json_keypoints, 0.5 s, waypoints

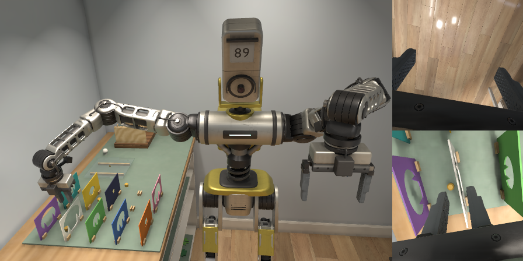R 196 -653 157, -25 0 -97, 0 100 0, 26. L 499 197 431, 0 0 -100, 0 100 0, 110. Base. Camera 1099 -22 860, -90 -12 -41, -11 99 -4
{"right": {"points": [226.8, -652.7, 272.7, 196.3, -675.6, 156.7, 196.3, -629.6, 156.7]}, "left": {"points": [499.4, 196.9, 550.9, 499.4, 261.8, 430.8, 499.5, 131.8, 430.9]}, "base": [0.0, 0.0, 0.000]}

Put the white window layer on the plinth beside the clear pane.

{"right": {"points": [223.0, -652.6, 221.5, 192.1, -675.1, 105.5, 192.5, -629.2, 105.6]}, "left": {"points": [499.5, 197.0, 550.8, 499.5, 261.9, 430.7, 499.7, 131.9, 430.8]}, "base": [0.1, 0.0, 0.000]}
